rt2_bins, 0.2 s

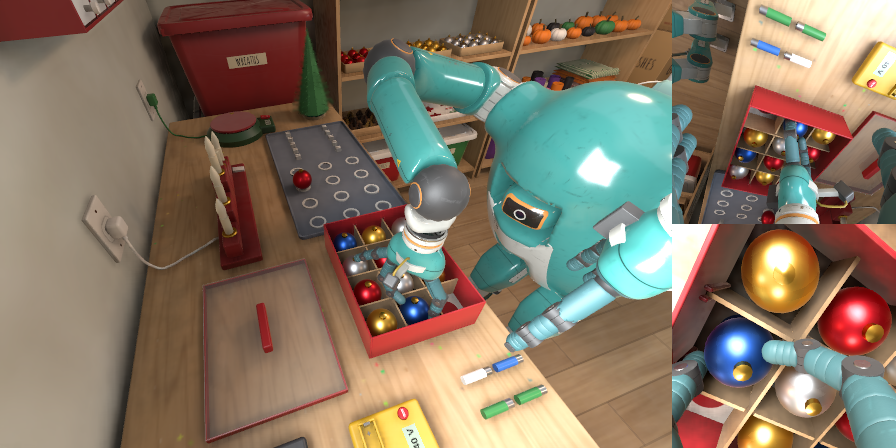R 463 92 53, 8 -5 -100, 57 -82 9, 96, tips 0 -65 146, 12 -6 136, -12 103 128. L 370 252 221, 9 -24 -97, 95 33 1, 126, tips 0 75 145, 12 -74 147, -12 -74 147. Base. Camera 654 364 534, -20 -70 -69, -95 30 -4

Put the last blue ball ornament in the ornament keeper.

0 128 128 126 128 128 128 90 128 128 128 128 128 128 128 128 128 128 128 128 128 128 128 0 128 128 128 128 128 128 128 128 128 128 128 128
